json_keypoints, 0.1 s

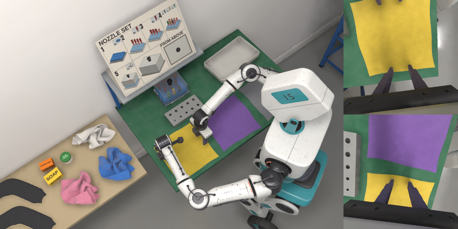R 454 99 28, 0 0 -100, -91 42 0, 49. L 543 294 29, 0 0 -100, -91 42 0, 52. Base. Camera 80 756 1763, 30 -36 -88, -87 -49 -9
{"right": {"points": [453.7, 98.9, 148.1, 484.9, 84.3, 28.1, 422.4, 113.1, 28.1]}, "left": {"points": [543.3, 293.9, 148.9, 510.8, 308.9, 28.9, 575.8, 278.7, 28.9]}, "base": [0.0, 0.0, 0.000]}

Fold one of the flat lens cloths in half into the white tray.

{"right": {"points": [453.6, 98.6, 139.2, 484.8, 84.3, 19.2, 422.3, 113.1, 19.2]}, "left": {"points": [543.4, 293.8, 139.3, 510.8, 308.9, 19.3, 575.9, 278.7, 19.3]}, "base": [0.0, -0.1, 0.000]}
